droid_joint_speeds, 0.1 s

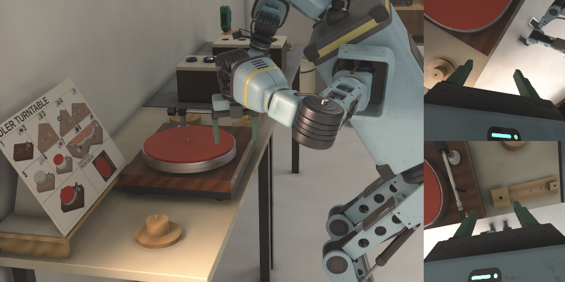R joints 152 31 -105 128 91 -77 97, 431 -96 210, 34 0 -94, -1 -100 0, 80. L joints 126 83 -78 128 104 -97 -25, 377 359 202, 2 -10 -99, -95 -31 1, 90. Torso joints 336. Base. Camera 49 1899 856, 23 -89 -39, -97 -23 -5

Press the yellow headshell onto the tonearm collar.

[0.04, 0.23, 0.01, 0.09, 0.04, -0.05, -0.15, 0.25, 0.00, 0.00, 0.00, 0.00, 0.00, 0.00, 0.00, 0.18, 0.001, 0.000, 0.000, 0.00]
